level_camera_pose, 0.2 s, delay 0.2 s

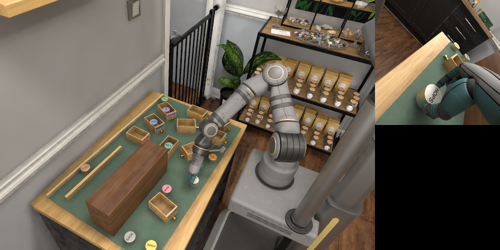R 86 890 651, -1 100 0, -48 0 -88, 19, tips 13 17 104, 13 61 105, 5 36 56. Base. Camera 939, 5 68 74, 100 -7 0
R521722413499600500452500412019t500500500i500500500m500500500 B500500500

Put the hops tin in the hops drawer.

R528716431500600500429500430004t501517496i502483496m500500498
